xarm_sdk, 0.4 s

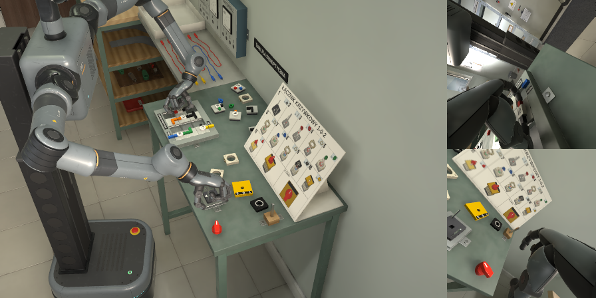R 541 -402 142, 17 -31 -93, 97 22 10, 39, tips 17 8 116, 27 84 117, 6 44 75, -13 40 67. L 408 216 21, 14 -40 -91, 88 47 -7, 30, tips 17 -15 109, 27 -79 111, 6 -45 64, -13 -42 57. Camera 538 -1415 1292, 2 74 -67, 100 -4 -1
right.set_servo_cartesian([541.3, -402.3, 142.4, 174.0, 19.9, 100.7])
right.set_gripper_position(346)
right.move_thumb(17.0, 8.4, 115.8)
right.move_index(27.2, 84.3, 117.1)
right.move_middle(5.6, 43.7, 74.6)
right.move_ring(-13.1, 40.3, 66.6)
left.set_servo_cartesian([407.8, 216.4, 20.8, -175.8, 24.7, 119.6])
left.set_gripper_position(268)
left.move_thumb(16.7, -15.2, 108.7)
left.move_index(26.9, -79.2, 110.8)
left.move_middle(5.6, -44.6, 63.7)
left.move_ring(-13.5, -41.8, 57.3)

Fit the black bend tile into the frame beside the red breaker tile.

right.set_servo_cartesian([541.3, -402.4, 142.4, 174.0, 20.0, 100.7])
right.set_gripper_position(343)
right.move_thumb(17.1, 8.4, 115.8)
right.move_index(27.0, 84.2, 117.1)
right.move_middle(5.6, 44.1, 73.9)
right.move_ring(-13.3, 40.3, 66.2)
left.set_servo_cartesian([408.0, 216.4, 31.5, -175.8, 24.7, 119.6])
left.set_gripper_position(273)
left.move_thumb(16.8, -14.0, 108.9)
left.move_index(26.9, -79.8, 110.3)
left.move_middle(5.6, -44.1, 72.7)
left.move_ring(-13.3, -40.2, 65.7)
